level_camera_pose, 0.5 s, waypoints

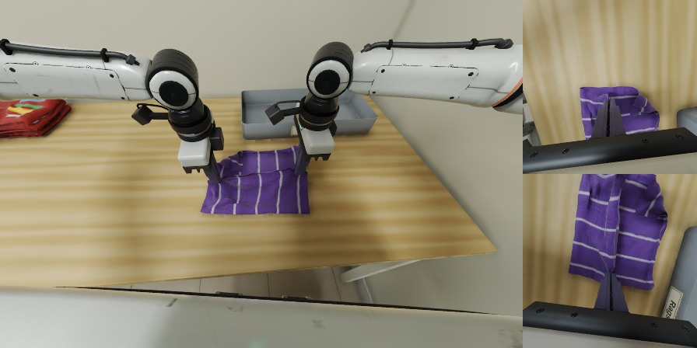R 104 378 305, 0 100 7, -8 -7 99, 2. L -122 377 275, 0 100 7, -7 -7 99, 3. Base. Head 3 53. Camera 435, 0 80 61, 100 0 0
R526595326500600507492493599002 L469594319500600507493493599003 B500500500 E500500

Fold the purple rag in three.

R526591325500600506493494600000 L469591319500600507493493600000 E500499
